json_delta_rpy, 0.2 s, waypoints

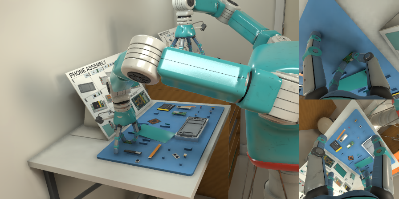R 404 -191 265, 0 0 -100, 1 100 0, 126, tips 0 -73 123, 72 0 123, 0 72 123, -72 0 123. L 539 136 21, -1 -7 -100, 100 -5 0, 22, tips 0 18 124, 84 0 117, 0 -17 124, -84 0 117. Base. Camera 83 892 480, 40 -85 -33, -91 -39 -9

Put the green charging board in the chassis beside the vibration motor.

{"right": {"position": {"x": 0.3, "y": -0.4, "z": 0.8}, "rotation": {"roll": 0.0, "pitch": -0.1, "yaw": 0.5}}, "left": {"position": {"x": 0.0, "y": 0.0, "z": 4.0}, "rotation": {"roll": 0.1, "pitch": 0.2, "yaw": -0.7}, "grip": 0.06, "thumb": {"thumb_x": 0.0, "thumb_y": -8.3, "thumb_z": -4.0}, "index": {"index_x": -5.6, "index_y": 0.0, "index_z": 2.7}, "middle": {"middle_x": 0.0, "middle_y": 11.8, "middle_z": -5.5}, "ring": {"ring_x": 5.6, "ring_y": 0.0, "ring_z": 2.7}}, "base": {"forward": 0.1, "left": 0.0, "turn_left": 0.1}}
